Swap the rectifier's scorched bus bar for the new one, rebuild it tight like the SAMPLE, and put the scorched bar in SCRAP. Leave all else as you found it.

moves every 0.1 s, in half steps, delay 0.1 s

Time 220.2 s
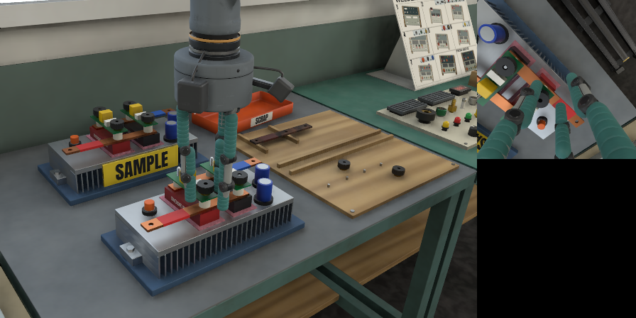C527 R494596405501600500562500422042e539487394

R503500492
R530500512
R516498541
R482498559
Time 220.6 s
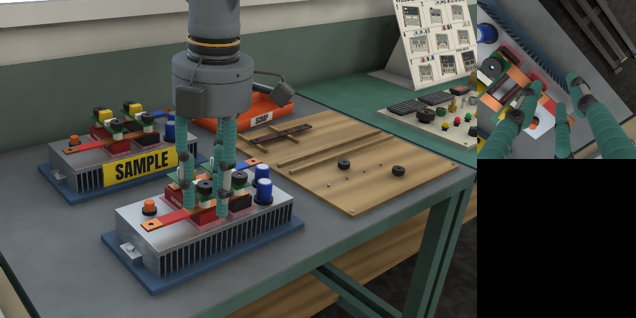C527 R495596402500600500562500422041e540486392

R469502540
R476504505
R499500481
R516498476
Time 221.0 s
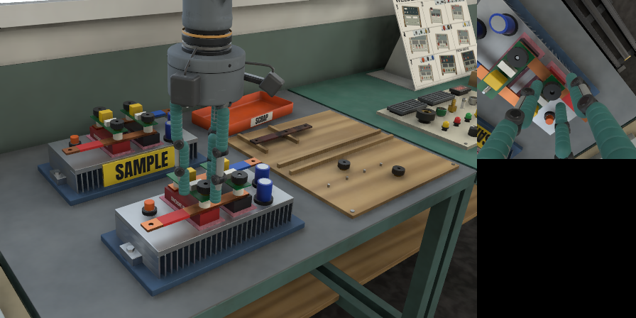C527 R491596410501600500562499422041e538488398

R516498466
R504498460
R489498461
R480498471
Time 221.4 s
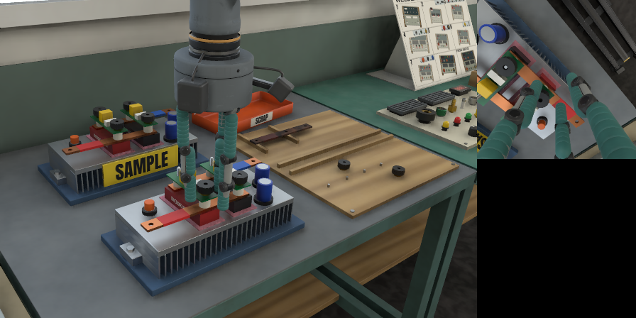C527 R494596405501600500562500422042e539487394

R503500492
R530500512
R516498541
R482498559
